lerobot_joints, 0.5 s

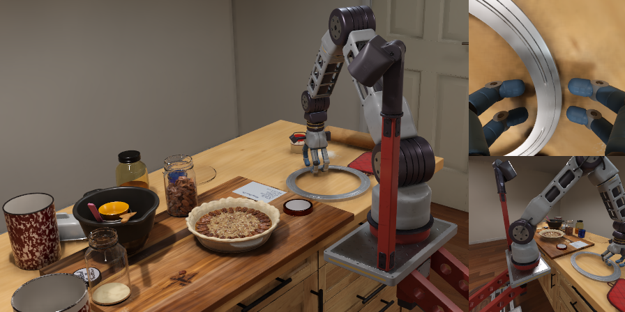R joints 29 37 108 0 34 7, 733 -258 6, 1 0 -100, 81 -58 1, 46, tips 19 -31 131, 18 31 131, -18 31 130, -18 -31 130. Torso joints 453. Base. Camera -502 1414 890, 65 -67 -37, -73 -68 -5
{"j1.pos": 28.7, "j2.pos": 37.4, "j3.pos": 108.1, "j4.pos": 0.1, "j5.pos": 33.9, "j6.pos": 7.0, "grip.pos": 36, "thumb_x.pos": 18.5, "thumb_y.pos": -30.7, "thumb_z.pos": 130.5, "index_x.pos": 18.4, "index_y.pos": 30.9, "index_z.pos": 130.7, "middle_x.pos": -18.4, "middle_y.pos": 30.7, "middle_z.pos": 130.4, "ring_x.pos": -18.4, "ring_y.pos": -30.6, "ring_z.pos": 130.4, "t1.pos": 452.8, "forward.pos": 0.0, "left.pos": 0.0, "turn_left.pos": 0.0}

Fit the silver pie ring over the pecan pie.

{"j1.pos": 28.7, "j2.pos": 37.4, "j3.pos": 108.1, "j4.pos": 0.1, "j5.pos": 33.9, "j6.pos": 7.0, "grip.pos": 25, "thumb_x.pos": 18.5, "thumb_y.pos": -24.7, "thumb_z.pos": 130.5, "index_x.pos": 18.4, "index_y.pos": 22.5, "index_z.pos": 130.7, "middle_x.pos": -18.4, "middle_y.pos": 22.2, "middle_z.pos": 130.4, "ring_x.pos": -18.4, "ring_y.pos": -22.2, "ring_z.pos": 130.4, "t1.pos": 452.8, "forward.pos": 0.0, "left.pos": 0.0, "turn_left.pos": 0.0}
